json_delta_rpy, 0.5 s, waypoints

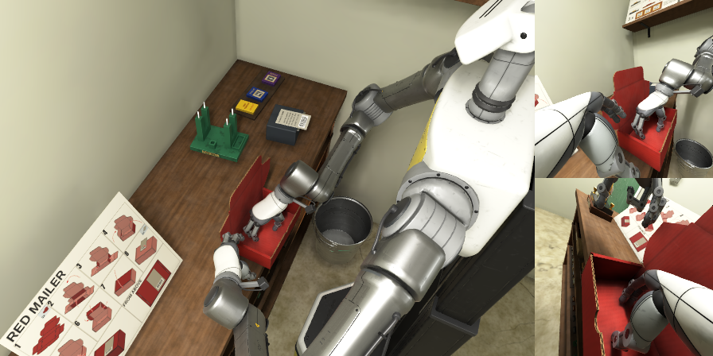R 450 51 838, 0 1 -100, 65 76 1, 51, tips 13 17 133, 26 83 135, 7 84 135, -11 43 72. L 429 212 963, -13 -55 -83, -78 58 -26, 85, tips 10 0 134, 25 -102 135, 7 -102 135, -11 -43 72. Base. Camera 155 700 2014, 26 -56 -79, -90 -44 2

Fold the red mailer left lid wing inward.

{"right": {"position": {"x": 0.0, "y": -2.1, "z": -9.5}, "rotation": {"roll": -0.1, "pitch": -0.1, "yaw": 0.5}, "grip": 0.50, "thumb": {"thumb_x": -0.5, "thumb_y": 0.4, "thumb_z": 0.3}, "index": {"index_x": 0.0, "index_y": 1.6, "index_z": 0.2}, "middle": {"middle_x": 0.0, "middle_y": 1.6, "middle_z": 1.1}, "ring": {"ring_x": 0.0, "ring_y": 0.0, "ring_z": 0.1}}, "left": {"position": {"x": 89.4, "y": 19.1, "z": 9.1}, "rotation": {"roll": -9.5, "pitch": 9.9, "yaw": 17.0}, "grip": 0.83, "thumb": {"thumb_x": 0.0, "thumb_y": -0.2, "thumb_z": -0.1}, "index": {"index_x": 0.3, "index_y": 0.1, "index_z": -0.2}, "middle": {"middle_x": 0.0, "middle_y": -0.2, "middle_z": 0.2}, "ring": {"ring_x": 0.0, "ring_y": -0.3, "ring_z": -0.1}}, "base": {"forward": 0.1, "left": -0.1, "turn_left": 0.0}}
